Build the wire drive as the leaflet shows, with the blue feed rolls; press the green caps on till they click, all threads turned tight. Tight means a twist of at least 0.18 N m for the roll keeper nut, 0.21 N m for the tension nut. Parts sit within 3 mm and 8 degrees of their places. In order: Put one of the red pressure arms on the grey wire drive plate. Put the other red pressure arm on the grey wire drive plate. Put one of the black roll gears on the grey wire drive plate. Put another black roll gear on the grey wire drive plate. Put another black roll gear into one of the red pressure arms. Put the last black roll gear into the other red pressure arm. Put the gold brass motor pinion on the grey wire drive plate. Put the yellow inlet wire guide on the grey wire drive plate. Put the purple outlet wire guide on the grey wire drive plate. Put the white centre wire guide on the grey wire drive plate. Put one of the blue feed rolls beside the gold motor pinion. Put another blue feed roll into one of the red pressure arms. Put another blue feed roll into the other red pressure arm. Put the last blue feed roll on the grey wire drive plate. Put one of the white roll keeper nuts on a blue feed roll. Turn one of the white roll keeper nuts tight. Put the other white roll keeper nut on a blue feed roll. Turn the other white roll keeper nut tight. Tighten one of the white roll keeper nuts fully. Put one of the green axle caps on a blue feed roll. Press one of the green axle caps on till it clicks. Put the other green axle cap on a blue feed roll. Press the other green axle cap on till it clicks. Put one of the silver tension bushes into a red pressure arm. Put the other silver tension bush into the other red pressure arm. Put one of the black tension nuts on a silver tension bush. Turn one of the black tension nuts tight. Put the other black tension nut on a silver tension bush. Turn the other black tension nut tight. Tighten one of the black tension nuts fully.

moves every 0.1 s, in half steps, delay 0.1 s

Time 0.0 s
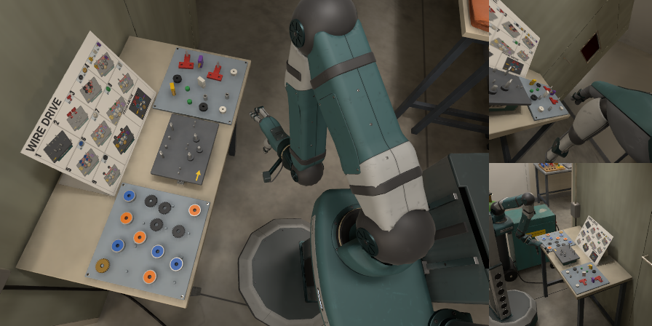C566 R523699361477588542466452581096t515488623i521606624m504606625e535583343

hold
Rm500498500
Ri498500500m500481499
Ri496500500m500456485
Ri495500500m501444462
Rm502458456
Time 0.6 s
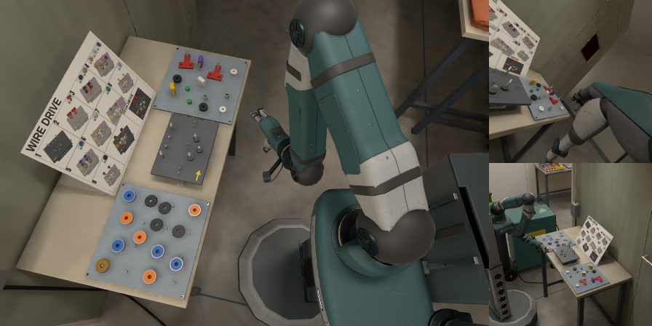C566 R523699361477588542466452581086t515488623i518605624m504573618e535583343

Ri498500500m502481468
hold
Rm501499493
Rm500500495
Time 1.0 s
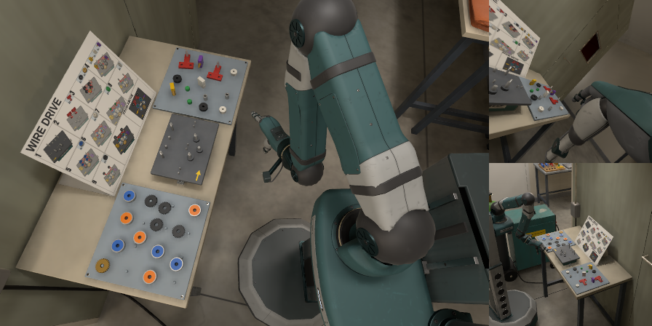C566 R523699361477588542466452581071t515488623i516605624m506543579e535583343

B500500498
B500500493
B500500487
B500500480
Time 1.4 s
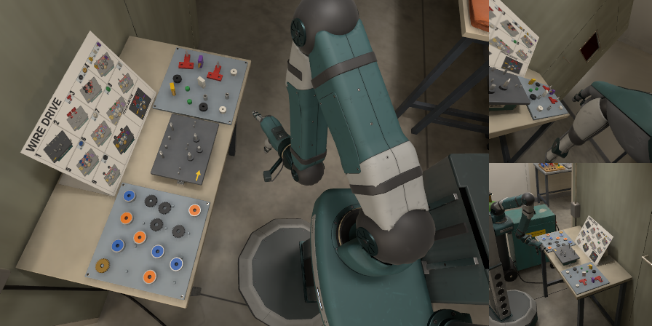C566 R524699361478588543467452581072t515488623i516605624m506544574e536583344

B500500473
B500500466
R501500502 B500500460
B500500455
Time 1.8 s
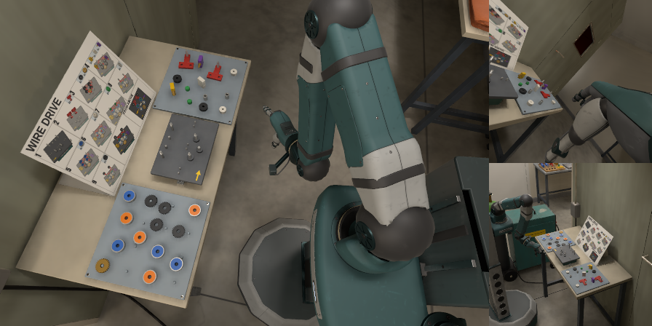C566 R530699365481588544473452584072t515488623i516605624m506544574e542583347

B500500450
B500500445
B500500440
B500500435
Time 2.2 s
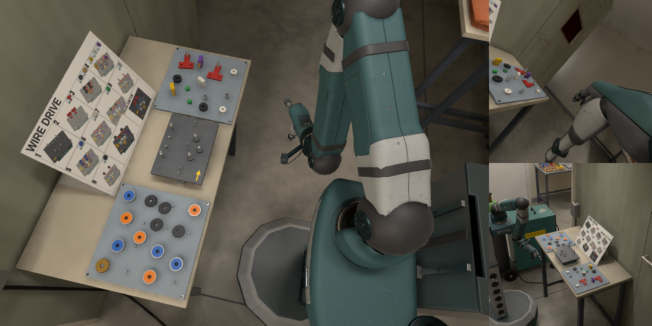C566 R547699373489588547488452587072t515488623i516605624m506544574e553583352

B500500431
R502500499 B500500428
B500500425
B500500421
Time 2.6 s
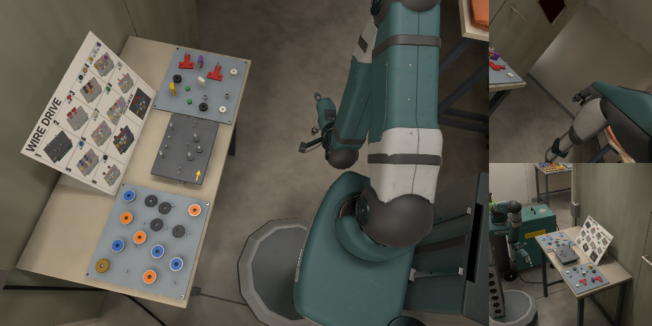C566 R570699378500588548507452588072t515488623i516605624m506544574e570583357

B500500419
R501500502500500500500 B500500418
B500500418
B500500417
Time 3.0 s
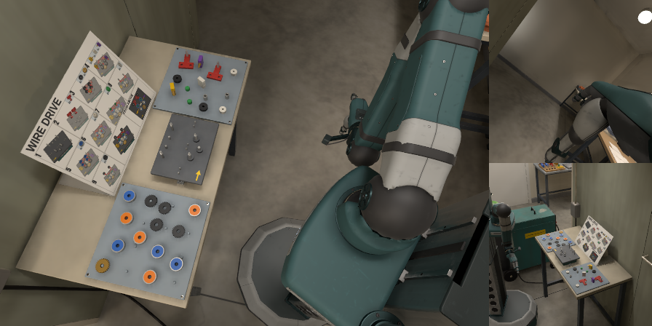C566 R596699379512588546529452583072t515488623i516605624m506544574e591583357

B500500417
B500500417
B500500418
B500500420
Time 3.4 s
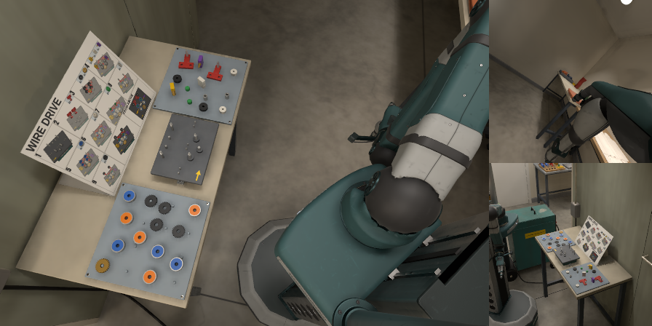C566 R619699373522588543547452574072t515488623i516605624m506544574e612583352

B500500423
B500500426
R499500498 B500500428
B500500432
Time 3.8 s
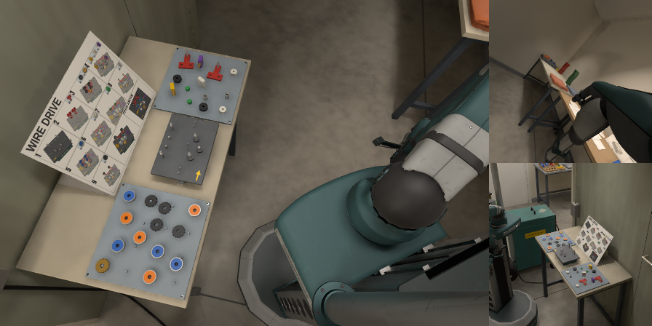C566 R644699360532588535565452559072t515488623i516605624m506544574e630583343

B500500437
B500500442
B500500446
B500500451
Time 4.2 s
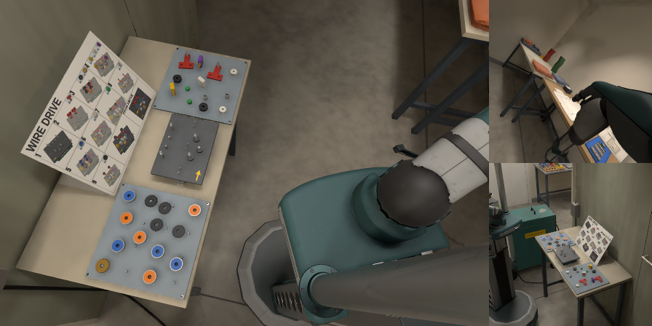C566 R658699348538588529574452548072t515488623i516605624m506544574e643583333

B500500457
B500500463
B500500469
R498500501 B500500476
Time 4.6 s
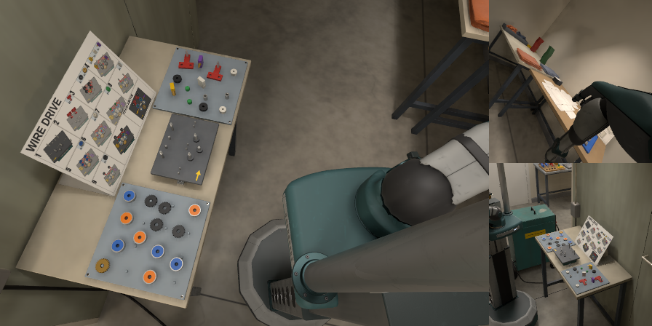C566 R668699336542588524580452536072t515488623i516605624m506544574e650583324

B500500482
B500500489
B501500495
B508500499
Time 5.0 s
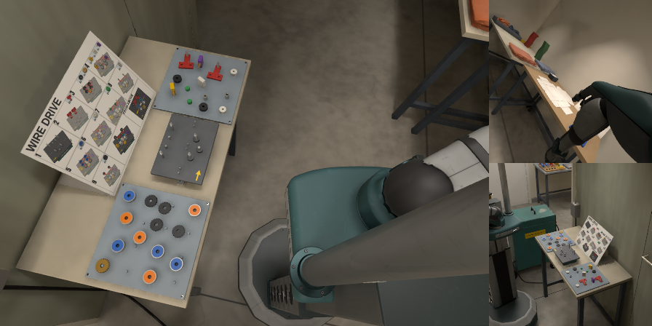C566 R671699332543588522582452532072t515488623i516605624m506544574e653583320

B523500501
R499500506 B538500501
B546500501
B546500501
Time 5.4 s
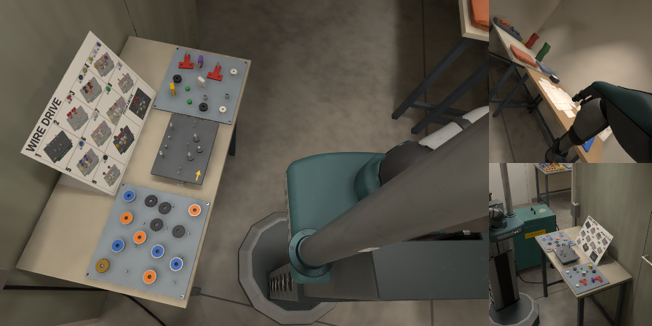C566 R670699341543588522582452532072t515488623i516605624m506544574e653583329

B538500501
B524500500
hold
hold
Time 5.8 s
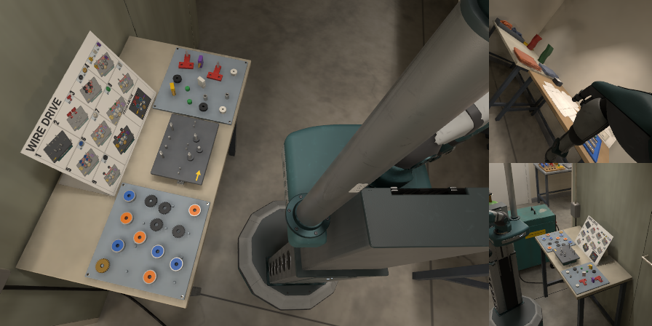C566 R670699359543588521582452533072t515488623i516605624m506544574e653583346

hold
hold
hold
hold
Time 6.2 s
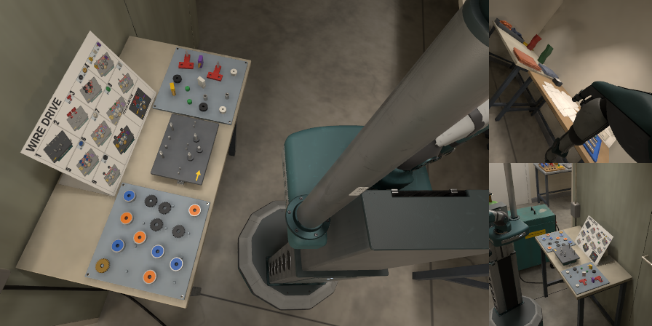C566 R670699358543588522582452533072t515488623i516605624m506544574e653583346

hold
R496504527497490500500t500509501i499491501
R492508557492480499500t500512501i499489501
R487508577489474499500t500513501i500487501
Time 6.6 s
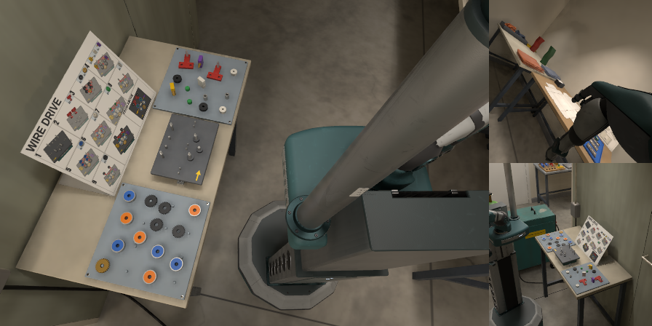C566 R670700362542588522580453538064t515492624i515600625m506544574e652583347

R481506589489470499500t500504501i500496501
R473506595489468499500t500518501i501481501m500500498
R467506597490468497500t500505500i500495500m500500499
R460506598489466496500t501520499i501481499m500500498
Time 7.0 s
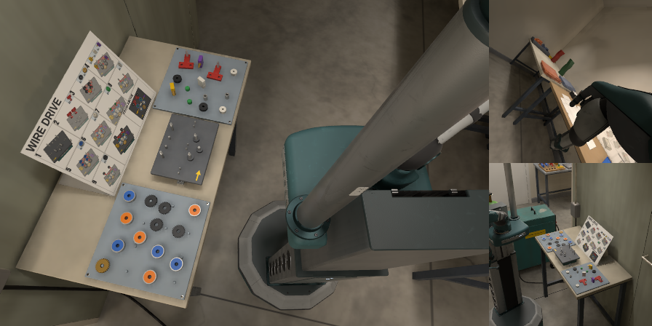C566 R665702381538590523568456559042t515507626i515584627m506544573e644580359

R455504597489466496500t500496499i500506499m500500501
R449500597490468497500
R444500593490468497500
R438500590491468495500
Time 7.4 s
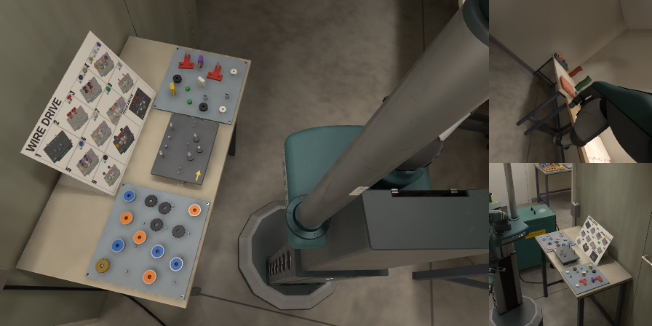C566 R657702399535590525552459575039t515510625i516584626m506544573e633578369

R435498585491468495500
R429496582491468495500
R424494578492470493500
R422494575493470495500
